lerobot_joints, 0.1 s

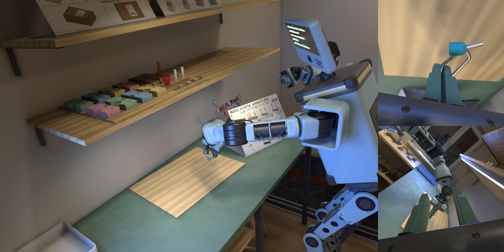R joints 60 73 -28 119 -17 57 -132, 384 -204 411, -4 100 0, 49 2 87, 36. L joints 113 42 -111 82 105 -49 119, 599 225 99, 18 -35 -92, 98 -4 21, 3. Torso joints 444. Base. Camera -246 1371 916, 61 -69 -40, -78 -62 -12
{"right_j1.pos": 60.1, "right_j2.pos": 73.4, "right_j3.pos": -27.9, "right_j4.pos": 119.0, "right_j5.pos": -16.9, "right_j6.pos": 56.8, "right_j7.pos": -131.7, "right_grip.pos": 33, "left_j1.pos": 113.2, "left_j2.pos": 42.4, "left_j3.pos": -110.9, "left_j4.pos": 82.0, "left_j5.pos": 105.5, "left_j6.pos": -49.3, "left_j7.pos": 118.6, "left_grip.pos": 3, "t1.pos": 443.7, "forward.pos": 0.0, "left.pos": 0.0, "turn_left.pos": 0.0}

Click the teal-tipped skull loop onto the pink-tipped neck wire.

{"right_j1.pos": 59.9, "right_j2.pos": 73.3, "right_j3.pos": -28.0, "right_j4.pos": 118.9, "right_j5.pos": -17.0, "right_j6.pos": 56.8, "right_j7.pos": -131.9, "right_grip.pos": 33, "left_j1.pos": 112.8, "left_j2.pos": 43.0, "left_j3.pos": -109.2, "left_j4.pos": 84.0, "left_j5.pos": 105.9, "left_j6.pos": -49.0, "left_j7.pos": 109.9, "left_grip.pos": 0, "t1.pos": 444.6, "forward.pos": 0.1, "left.pos": 0.1, "turn_left.pos": 0.0}
